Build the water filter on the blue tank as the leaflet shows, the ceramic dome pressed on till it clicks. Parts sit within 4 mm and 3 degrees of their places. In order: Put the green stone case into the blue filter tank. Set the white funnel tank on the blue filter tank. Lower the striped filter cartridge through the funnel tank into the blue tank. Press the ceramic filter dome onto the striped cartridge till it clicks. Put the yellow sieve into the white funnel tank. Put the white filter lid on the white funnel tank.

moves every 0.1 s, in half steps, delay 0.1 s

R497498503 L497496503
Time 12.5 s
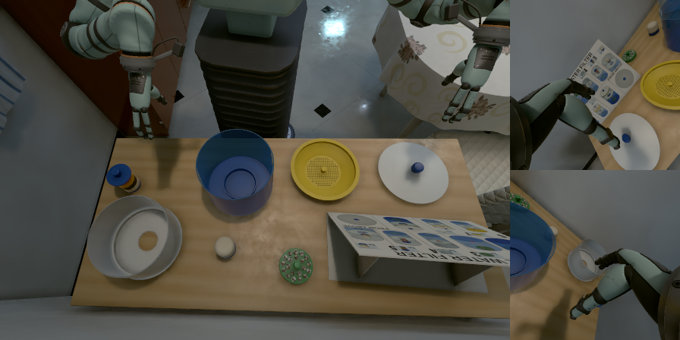C566 R437626340500600500477500403081t513490603i518589604m503590605e384615396 L601617341500600500523500597081t513510603i518411604m503411605e613618419

B501495506
R499496502 B502483521
B504469538
B506459550
B507456553
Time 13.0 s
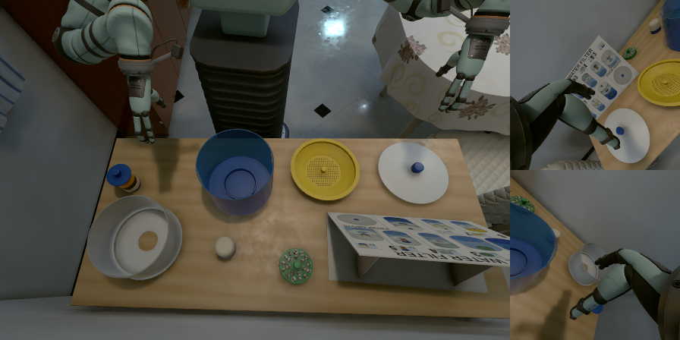C566 R438625337499600500483500401081t513490603i518589604m503590605e379615390 L601617348499600500517500599081t513510603i518411604m503411605e606617427

B506461547
B504472535
B502487517
hold
hold
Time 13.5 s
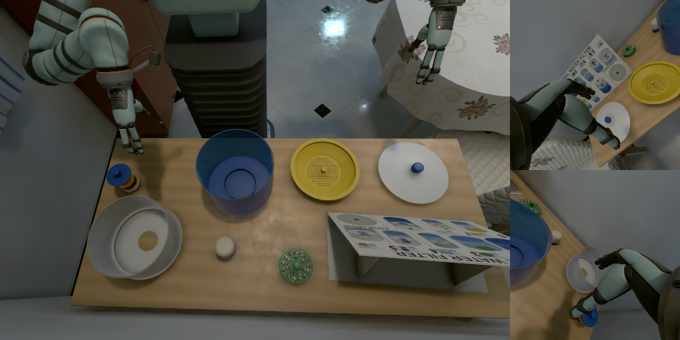C566 R430626330501600500498500400081t513490603i518589604m503590605e370615374 L591615366501600500502500600081t513510603i518411604m503411605e588618445

hold
hold
hold
hold
hold
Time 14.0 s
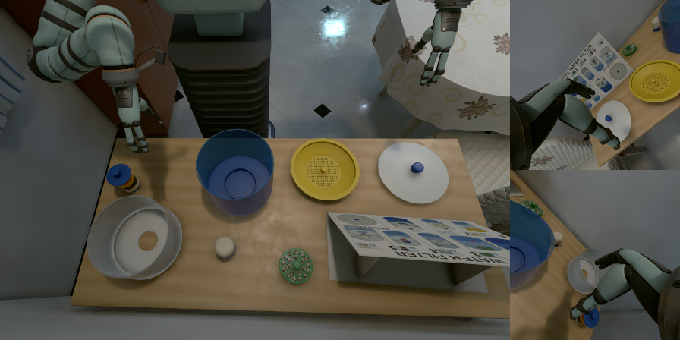C566 R433625331500600500498500400081t513490603i518589604m503590605e369615375 L593616366500600500502500600081t513510603i518411604m503411605e589618445

hold
hold
hold
hold
R495496503e498500493 Le506500499
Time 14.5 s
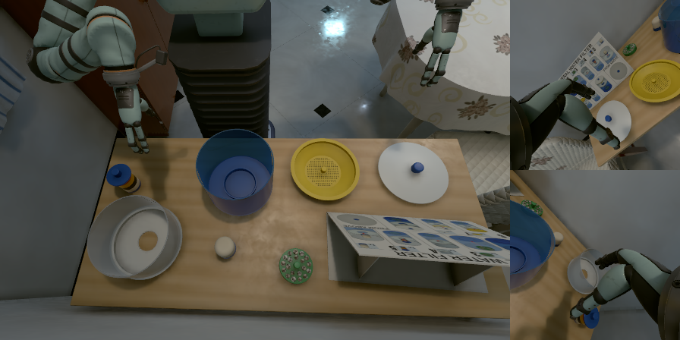C566 R433626331500600500498500400081t513490603i518589604m503590605e370615374 L594617366500600500502500600081t513510603i518411604m503411605e589618445

R496496502e497500487 L496494502e510500500
Re497500482 Le513502500
Re495496478 L499494502e514502498
Re492496475 Le515504497
R497494503e491492472 Le517504498
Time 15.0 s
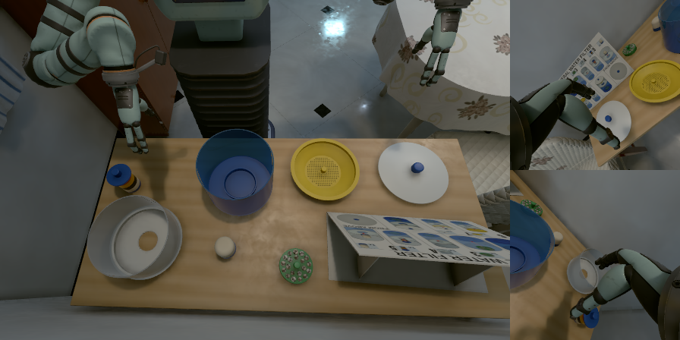C566 R433626331500600500498500400081t513490603i518589604m503590605e369615371 L593616366500600500502500600081t513510603i518411604m503411605e591618445

Re491490470 Le517502498
Re489486468 L497494503e517504498
Re489484468 Le515506497
R499494502e490484471 Le514506496
Re493484474 Le512506494
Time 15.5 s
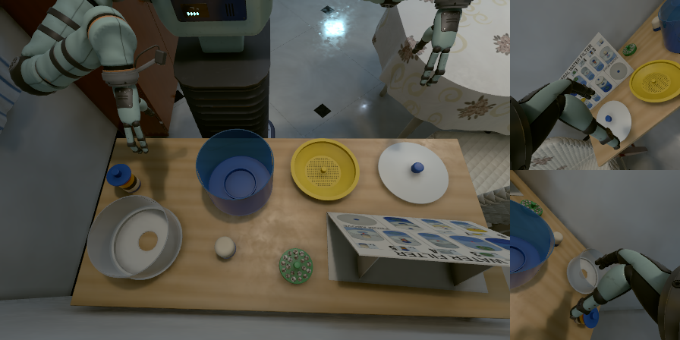C566 R433626331500600500498500400081t513490603i518589604m503590605e366612363 L593616366500600500502500600081t513510603i518411604m503411605e595620444

Re493486477 Le509506495
Re493490479 Le509506495
Re495492481 L497496503e508508493
R497498503e497494485 Le506508492
Re497494487 L499498502e505506494
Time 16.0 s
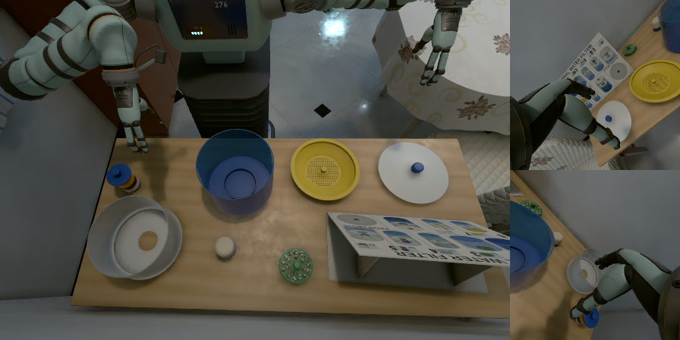C566 R433625331500600500498500400081t513490603i518589604m503590605e364609357 L593616366500600500502500600081t513510603i518411604m503411605e598621442

R499498502e498496490 Le504506495
Re499500492 Le502506494
L497498503
hold
hold
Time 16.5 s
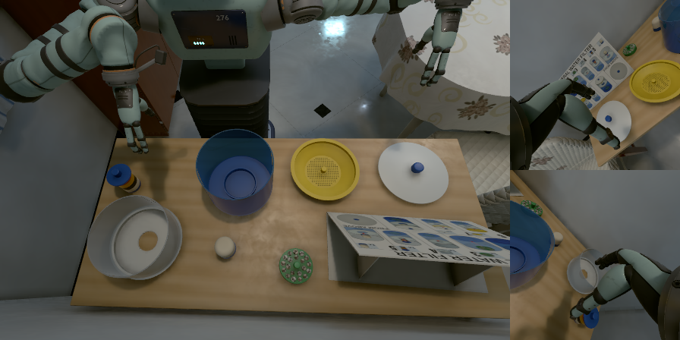C566 R433625331500600500498500400081t513490603i518589604m503590605e363607354 L593616366500600500502500600081t513510603i518411604m503411605e599623441

hold
hold
hold
L497498500
L498502496500500503500
L494508488499500507500
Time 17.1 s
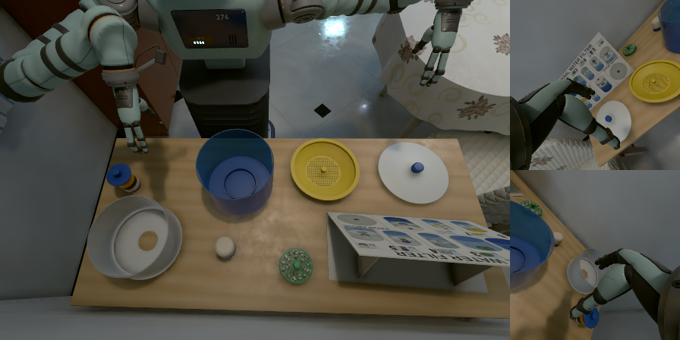C566 R433625331500600500498500400081t513490603i518589604m503590605e363608354 L593616365500600500502500600081t513510603i518411604m503411605e599623441

L493516477500502513500e504522473
L489522466498502519500e503530464
L485528452498502522500e502532456
L478530441500504526500e501536447
R497500503 L468536431502506530500e500538433
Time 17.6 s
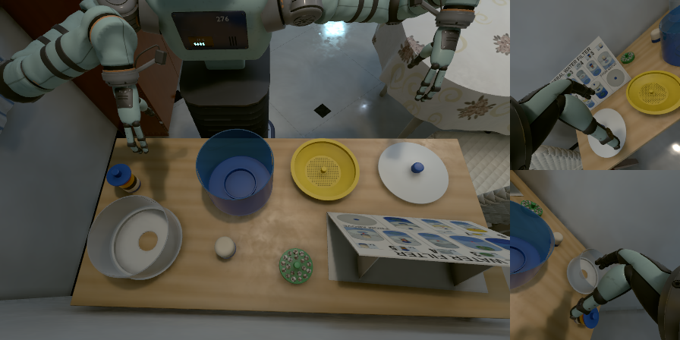C566 R433625331500600500498500400081t513490603i518589604m503590605e363607354 L591621359488599500503501600081t513510603i518411604m503411605e600628434

L457538419503508531500e497538423
L446538408505508529500e493534413
L432536399506510528500e488530403
L419532396507512526500e483522397
L405526395508514522500e478514390
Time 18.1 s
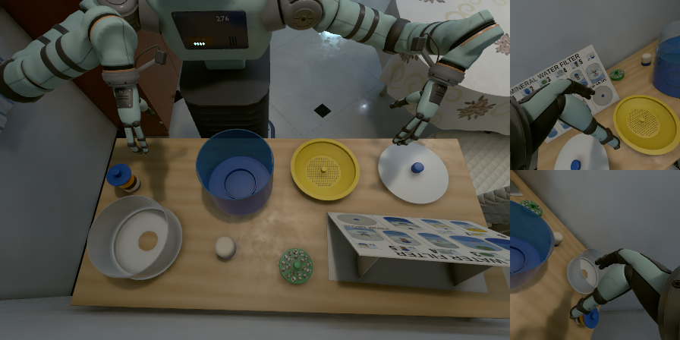C566 R433625331500600500498500400081t513490603i518589604m503590605e363607354 L577633334459591507512497599081t513510603i518411604m503411605e598636412

L395520398510514516500e472502385
L388516400512512510500e466488386
L385510407510512503500e462476387
L388504415509510495500e459464395
L395500423509508489500e456450401
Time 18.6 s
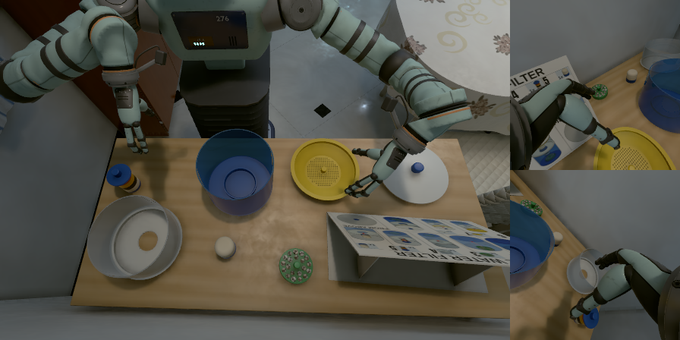C566 R433625330500600500498500400081t513490603i518589604m503590605e363607354 L552638308450583523524488596081t513510603i518411604m503410605e591634381

L406494432504504485500e456442414
L421490439502500481500e456438427
L436486446500498477500e456432436
L452482451496496476500e459432446
L469478455493494477500e463436460
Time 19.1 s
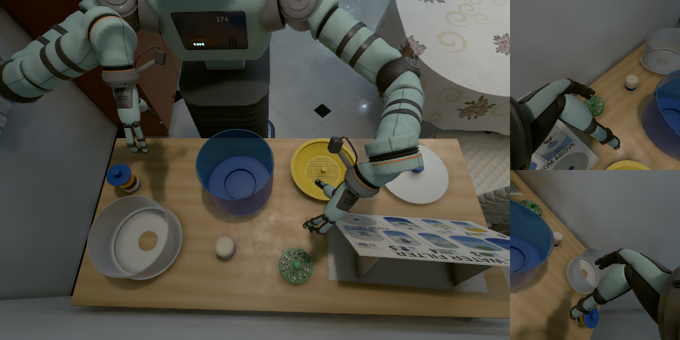C566 R433626330500600500498500400081t513490603i518589604m503590605e363607354 L526638288465588532527477594081t513510603i518411604m503410605e579617359

L481474459492492475500e464434466
L492472465490492477500e469440475
L498472473491492482500e474450482
L503472477491492485500e477460487
L504476483493494487500e481468492
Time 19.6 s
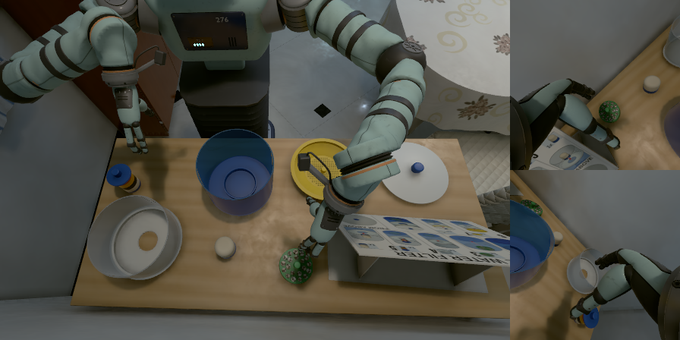C566 R433626331500600500498500400081t513490603i518589604m503590605e363607354 L522632276482595525516478596081t513510603i518411604m503410605e571600351

L503484490495496491500e487482494
L503490497e493490497
Le495498496
hold
hold
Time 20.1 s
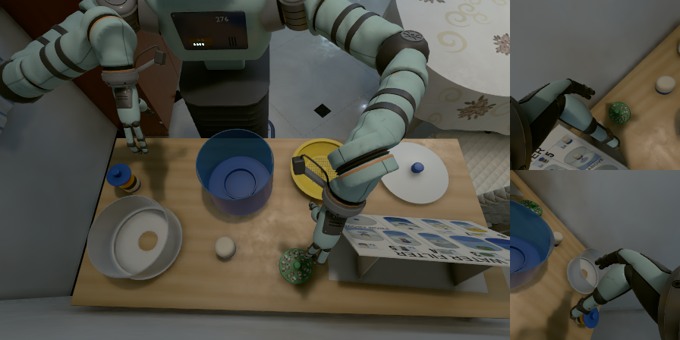C566 R433626331500600500498500400081t513490603i518589604m503590605e363607354 L523629273488597520511481598081t513510603i518411604m503410605e568595350

hold
hold
hold
L496496505
L498494506
hold
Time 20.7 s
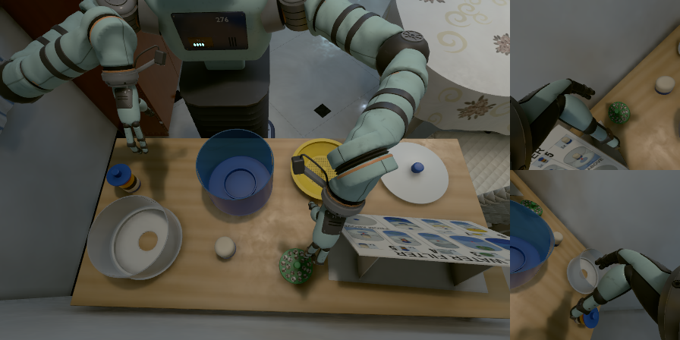C566 R433626331500600500498500400081t513490603i518589604m503590605e363607354 L523629273488597520511481598081t513510603i518411604m503410605e568595350

hold
L498512493500492500500t500499500i500501500m500501500
L498530483500484500500t500494501i500506501m500507500
L497546475500478500500t500489501i500511501m500512500
L498558468500472500500t500485501i500514501m500512500
